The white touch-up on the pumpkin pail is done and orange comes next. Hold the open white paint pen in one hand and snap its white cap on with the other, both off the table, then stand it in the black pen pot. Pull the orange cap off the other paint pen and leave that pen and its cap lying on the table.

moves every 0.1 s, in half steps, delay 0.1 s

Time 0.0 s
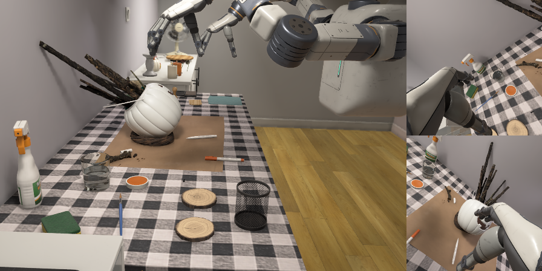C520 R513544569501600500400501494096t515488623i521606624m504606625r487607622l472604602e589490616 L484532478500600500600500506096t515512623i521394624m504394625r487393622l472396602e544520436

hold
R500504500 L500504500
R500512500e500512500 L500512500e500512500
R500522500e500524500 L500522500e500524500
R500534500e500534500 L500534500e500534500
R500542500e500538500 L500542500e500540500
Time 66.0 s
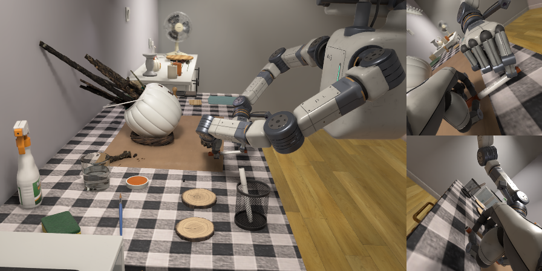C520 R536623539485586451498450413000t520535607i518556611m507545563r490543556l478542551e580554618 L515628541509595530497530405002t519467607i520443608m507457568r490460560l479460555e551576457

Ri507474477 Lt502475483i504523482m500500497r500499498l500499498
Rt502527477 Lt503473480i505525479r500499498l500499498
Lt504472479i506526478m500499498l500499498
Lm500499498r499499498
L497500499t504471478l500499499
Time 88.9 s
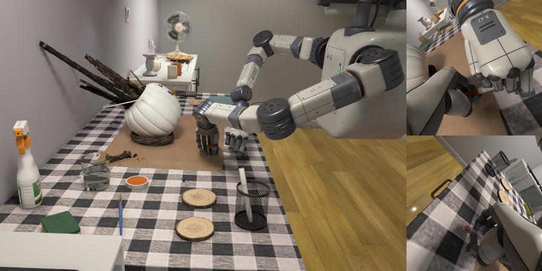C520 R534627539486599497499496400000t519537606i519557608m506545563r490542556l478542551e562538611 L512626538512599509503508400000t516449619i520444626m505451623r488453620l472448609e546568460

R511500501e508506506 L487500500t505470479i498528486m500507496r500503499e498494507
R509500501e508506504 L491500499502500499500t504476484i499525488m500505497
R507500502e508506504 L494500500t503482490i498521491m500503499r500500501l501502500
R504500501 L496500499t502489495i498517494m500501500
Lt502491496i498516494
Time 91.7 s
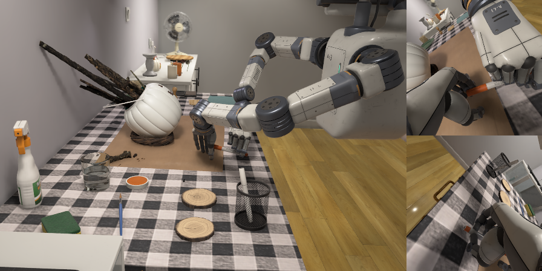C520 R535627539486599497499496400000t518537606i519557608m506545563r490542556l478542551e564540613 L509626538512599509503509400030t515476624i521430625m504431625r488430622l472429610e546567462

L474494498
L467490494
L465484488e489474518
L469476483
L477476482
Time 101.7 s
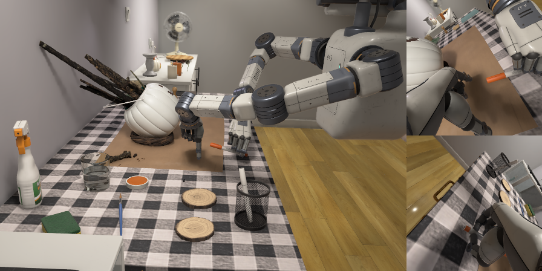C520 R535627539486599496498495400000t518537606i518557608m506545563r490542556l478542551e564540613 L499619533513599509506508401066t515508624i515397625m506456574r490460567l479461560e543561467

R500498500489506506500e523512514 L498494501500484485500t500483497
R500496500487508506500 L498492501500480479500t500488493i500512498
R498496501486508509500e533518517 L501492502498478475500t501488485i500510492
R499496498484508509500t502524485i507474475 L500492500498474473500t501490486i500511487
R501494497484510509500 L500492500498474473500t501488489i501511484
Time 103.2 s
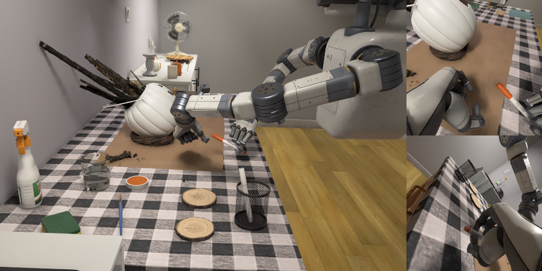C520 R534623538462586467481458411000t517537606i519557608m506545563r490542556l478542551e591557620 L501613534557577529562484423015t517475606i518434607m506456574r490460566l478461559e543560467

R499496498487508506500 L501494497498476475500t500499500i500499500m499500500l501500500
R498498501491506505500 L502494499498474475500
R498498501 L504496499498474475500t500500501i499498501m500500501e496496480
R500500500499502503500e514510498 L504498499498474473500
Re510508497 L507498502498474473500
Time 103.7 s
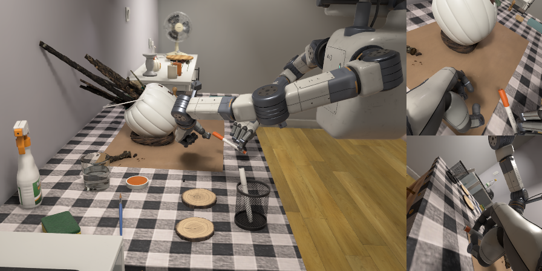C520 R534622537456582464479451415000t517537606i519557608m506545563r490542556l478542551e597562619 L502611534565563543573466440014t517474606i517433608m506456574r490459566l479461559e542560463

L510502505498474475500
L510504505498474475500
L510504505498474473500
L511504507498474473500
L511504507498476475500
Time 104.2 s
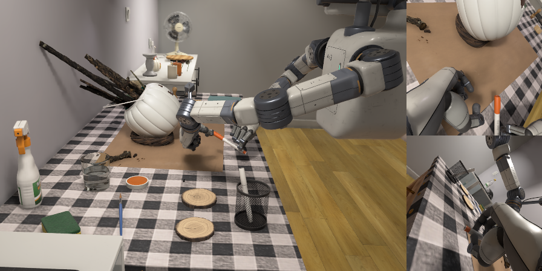C520 R534622537456582463479451415000t517537606i519557608m506545563r490542556l478542551e598562619 L504612536566547559575447460014t517474607i517432608m506456574r490459566l479461559e543562457

L510504505498476475500
L510504505498474473500
L511504507498474473500
L513504506498474475500
L513504506498474475500
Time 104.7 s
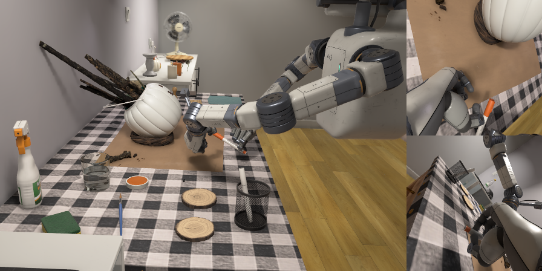C520 R534622537456582464479451415000t517537606i519557608m506545563r490542556l478542551e598562619 L507612539559533574567430478014t517474607i517432608m506456574r490459566l479461559e545563453

L513502506498474473500
L513502506498474473500
L513504506496474476500
L513504506496474476500
L511502507498476475500
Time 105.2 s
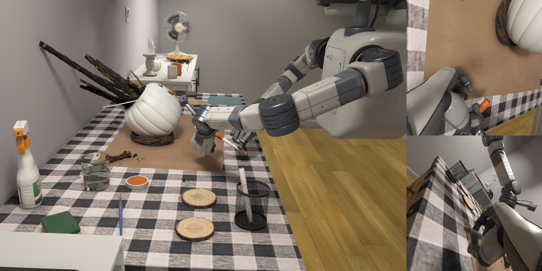C520 R534622537456582464479451415000t517537606i519557608m506545563r490542556l478542551e598562619 L510613541545523586552415495014t517474607i517432608m506456574r490459566l479461559e545563449

Rt504523486 L508502504500480479500
L508502504500486485500
L505500503499492492500
hold
L500500500
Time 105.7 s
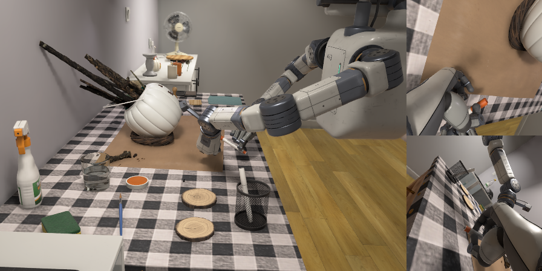C520 R534622537456582464479451415000t517537606i519556608m506545563r490542556l478542551e598562619 L512613542537518591542409501014t517474607i517432608m506456574r490459566l479461559e545562448

hold
hold
L508502504
L513502506
L520504510
L525504513e497490497
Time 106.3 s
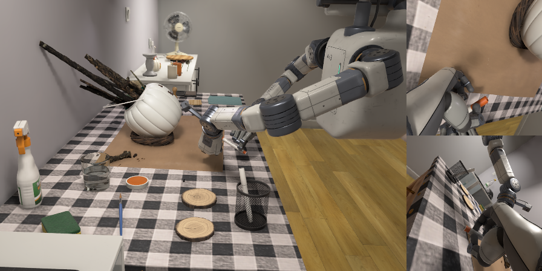C520 R534622537456582464479451415000t517537606i519556608m506545563r490542556l478542551e598562619 L515613544538518591542409501014t517474607i517432608m506456574r490459566l479461559e545562447

L525506511
L518506509
L513504506
L510504505
hold
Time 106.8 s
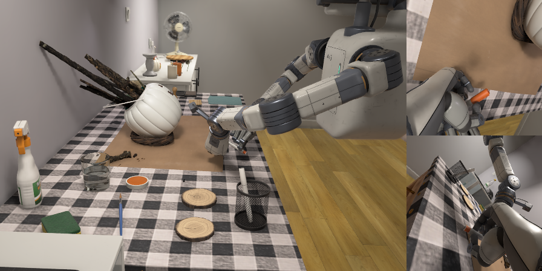C520 R534622537456582464479451415000t517537606i519556608m506545563r490542556l478542551e598562619 L519614546537518591542409501014t517474607i517432608m506456574r490459566l479461559e545561447

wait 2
Lt500495500i500505500
L501500502
Li501505500
Li501506500
Lt500499500i501505500
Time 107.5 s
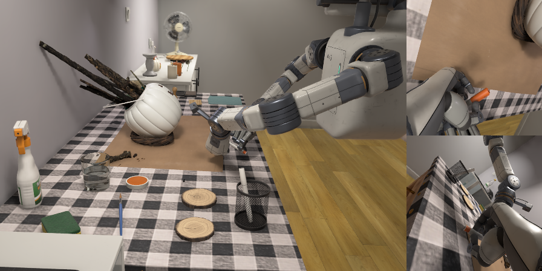C520 R534622537456582464479451415000t517537606i519556608m506545563r490542556l478542551e598562619 L519615546537518591542409501007t517469607i518437608m506456574r490459566l479461559e545561447

L500498500t500503500i500505500
Lt500504500i500506500
hold
Li501506499
Lt501496499i501503498m500500499
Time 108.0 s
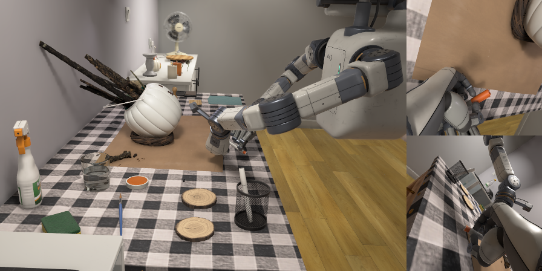C520 R534622537456582464479451415000t518537606i519556608m506545563r490542556l478542551e598562619 L519614546537518591542409501006t517472607i519445609m506456574r490459566l479461559e545561447

Lt501491496i501506495m500500497r500500498l500500498
Lt501486494i502509493r500500497
Lt501486494i502511493m500500497l501500497
Li502508496m500500497r500500497
Lt501495499i501505499m500500497r500500497l501499498
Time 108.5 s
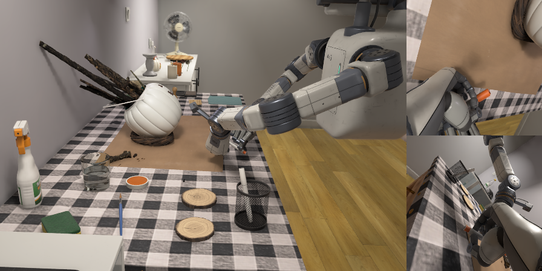C520 R534622537456582464479451415000t518537606i519556608m506545563r490542556l478542551e598562619 L519614546537518591542409500000t518462603i520451604m507456571r490460563l479461557e545561447

Lt499499503i499498503m500500504r500500503l500500503
Lt499498502
Lt500497502
Lt500495500r500500502
Lt501498499i501503499
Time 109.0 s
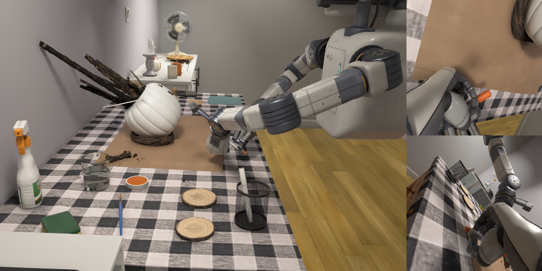C520 R534622537456582464479451415000t518537606i519556608m506545563r490542556l478542551e598562619 L519614546537518591542409501000t517461607i519448608m507457574r490460566l479461559e545561447

Lt501493495i502508495m500500498r500500498l500500498
Lt502488492i503513491m500500497r500500497
Lt502486491i503513491m500500497l501500497
Lt502489493i502510493l501500499
Lt501499497i501499497m500500501r500500501l501500501
Lt500510501i498486500m500500502r500500502l500500502
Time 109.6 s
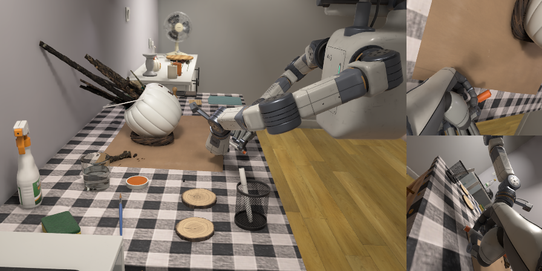C520 R534622537456582464479451415000t518537606i519556608m506545563r490542556l478542551e598562619 L519614546537518591542409501000t517460606i520450607m507456571r490460563l479461557e545561447

Lt500515501i498482501m500500503
Lr500500502l500500502
Li499493501
Lt500502500l500500501
hold
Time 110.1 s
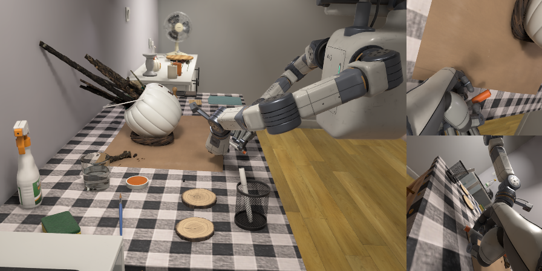C520 R534622537456582464479451415000t518537606i519556608m506545563r490542556l478542551e598562619 L519614546538518591542409501014t518473607i518433608m507456574r490460566l479461560e545561447

Lt500499500i500501500
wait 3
L501502502
L501502504
L502502506
L502502508
L505502509
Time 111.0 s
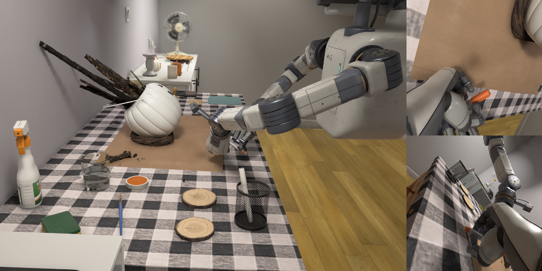C520 R534622537456582464479451415000t518537606i519556608m506545563r490542556l478542551e598562619 L520615547538518591542409500014t518473607i518433608m507456574r490460566l479461560e545562448

L504502507
L501500504
hold
hold
L502502499
L504502499t500495500i500505500
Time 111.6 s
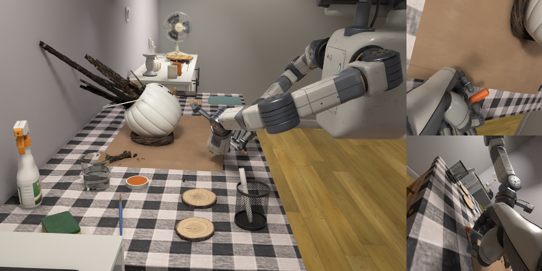C520 R534622537456582464479451415000t518537606i519556608m506545563r490542556l478542551e598562619 L521615548538518591542409500013t518473607i518433608m507456574r490460566l479461560e545562449

L504502499
L504502499i500505500
Li501505500
Lt500499500i501505500
Lt500498500i501505500
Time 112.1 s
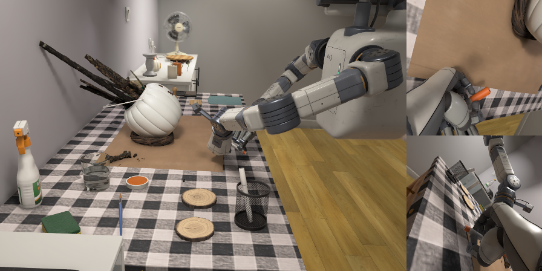C520 R534622537456582464479451415000t518537606i519556608m506545563r490542556l478542551e598562619 L521615548537518591542409500005t518468607i518441608m507456574r490460566l479461560e545562449

Lt500497500i500505500
Lt500499499i500502499
Lt501495497i501505497m500500498r500500498l500500498
Lt501489494i502510493m500500497r500500497
Lt502481489i504517488l501500497
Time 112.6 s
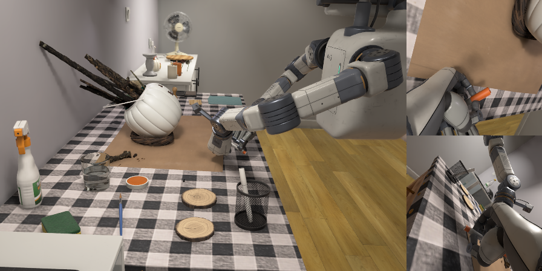C520 R534622537456582464479451415000t518537606i519556608m506545563r490542556l478542551e598562619 L521615548538518591542409500002t518467606i519443607m507456573r490460565l479461558e545562449

Lt503475483i505522482m500500497r500500497
Lm500500497r500500497l501499497
Lt504474482i506524481m500500497r500500497
Re506504498 L498500501m500500497r500500497l500500498
R502500499 L496498501t503474482m500500497r500500497l500500498
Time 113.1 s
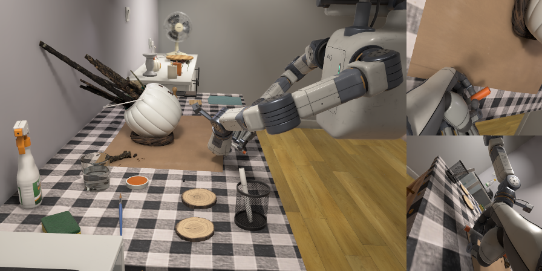C520 R534622537456582464478451415000t518537606i519556608m506545563r490542556l478542551e598562619 L521616548538518591542409501000t519465606i519443608m507456568r490460560l479460554e545562449

R504502499 L497498503i506525480m500500497l500500498
R507504496 L493496504
R509504495e508508498 L489494506m500500497r500499498l500499498
R512504492499498498500e510510497 L488492508
R513504489 L486490509
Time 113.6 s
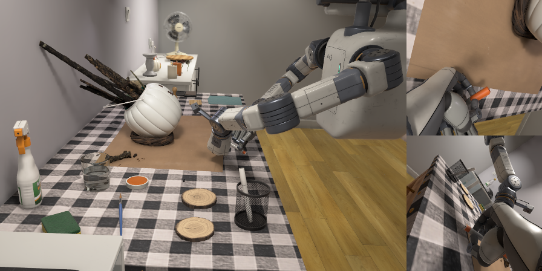C520 R535623536457582463479451415000t518537606i519556608m506545563r490542556l478542551e599564618 L519615549537518591542409501000t518464606i518443608m507456564r491459557l479459552e544562450

R505502496 L494496506m500499499r499499499l500499499
R504502499
hold
Lr500498499
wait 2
R502500499 L496498501
Ri507474474 L493496504
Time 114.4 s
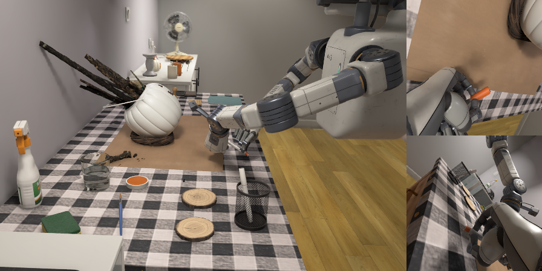C520 R536623536457582463479451415000t518537606i519556608m506545563r490542556l478542551e600564618 L518614550537518591542409501000t518464606i518443608m507455563r490457556l478458551e544562451

R505502496 L486492509
R507504496e509510495 L482490510
R507504496501500497500e508506498 L480492511496500501500
R505504496503498497500e494498502 L481494506492500502500
R501504497504496494500 L484500497483500507500
